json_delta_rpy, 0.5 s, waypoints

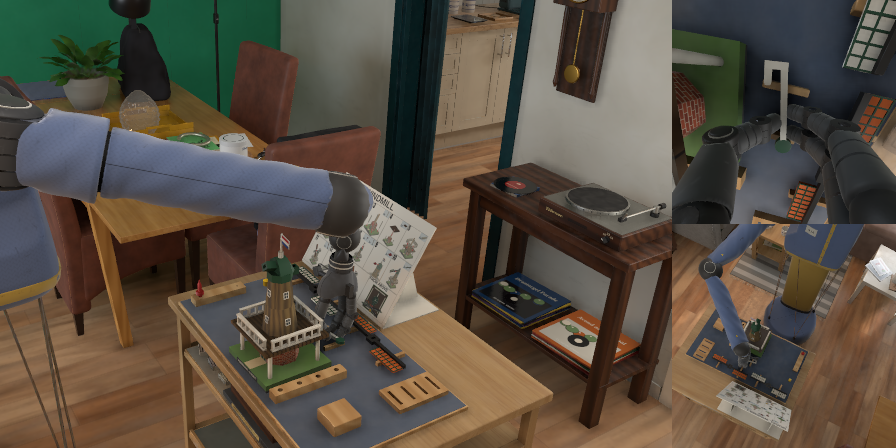R 802 -159 37, -12 -1 -99, 99 8 -12, 3, tips 0 -14 175, 15 11 178, -15 12 177. Base. Camera -174 -1420 1126, 55 71 -44, 80 -60 4

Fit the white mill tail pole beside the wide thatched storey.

{"arm": {"position": {"x": 2.0, "y": -14.0, "z": 60.0}, "rotation": {"roll": 9.9, "pitch": -0.6, "yaw": -0.1}, "grip": 0.00, "thumb": {"thumb_x": 0.0, "thumb_y": 10.2, "thumb_z": -4.3}, "index": {"index_x": 0.0, "index_y": -8.5, "index_z": -3.3}, "middle": {"middle_x": 0.0, "middle_y": -9.0, "middle_z": -3.0}}}
